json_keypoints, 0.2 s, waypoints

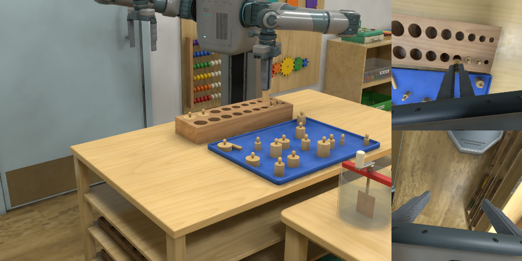R 511 -109 1017, 0 0 -100, 0 100 0, 128. L 426 491 918, 0 0 -100, -100 2 0, 11. Base. Camera 1993 1497 1432, -70 -62 -35, -66 76 -1
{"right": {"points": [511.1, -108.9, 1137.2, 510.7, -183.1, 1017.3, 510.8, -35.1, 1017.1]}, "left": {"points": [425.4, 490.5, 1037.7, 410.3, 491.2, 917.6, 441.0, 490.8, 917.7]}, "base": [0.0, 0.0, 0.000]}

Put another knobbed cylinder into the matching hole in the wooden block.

{"right": {"points": [510.7, -108.8, 1137.4, 510.5, -182.9, 1017.4, 510.6, -34.9, 1017.3]}, "left": {"points": [424.7, 487.4, 1030.0, 414.3, 487.3, 910.0, 434.8, 487.0, 910.0]}}
